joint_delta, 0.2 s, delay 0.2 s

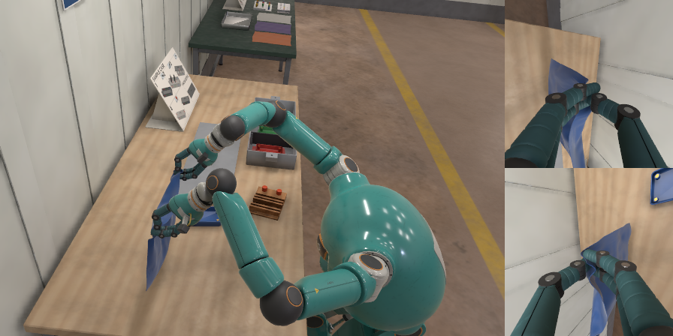R joints 150 50 -81 84 82 -87 -113, 639 -47 307, 67 -1 -75, -75 2 -67, 0, tips 0 -2 145, 12 1 146, -12 5 147. L joints 132 71 -60 93 -103 91 49, 648 206 306, 67 -1 -74, 74 -2 67, 0, tips 0 -1 142, 12 7 143, -12 -3 146. Torso joints 336. Base. Camera 440 984 1087, -2 -81 -58, -100 -4 8

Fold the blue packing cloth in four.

R490522504567500494544500t500528481i500478487m500477487 L479531508558516502525500t500480486i500514491m500520488 B500500500
